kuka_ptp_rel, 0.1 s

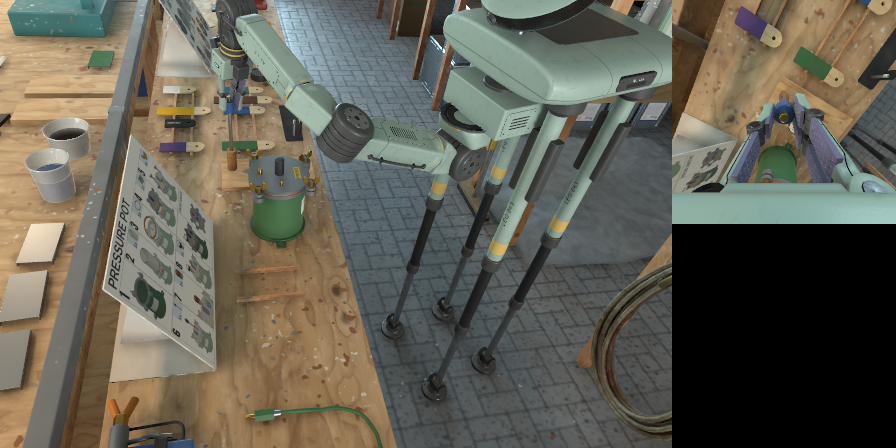R joints -7 109 72 76 74 100 1, 694 -355 224, 5 -20 -98, -97 -24 0, 23. Torso joints 597. Base. Camera 1034 755 879, -40 -62 -67, -88 46 10

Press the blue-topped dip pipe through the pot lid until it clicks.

PTP_REL {A1 -0.25, A2 1.33, A3 -0.95, A4 -1.22, A5 -0.90, A6 1.44, A7 0.60}
GRIP(0.4)
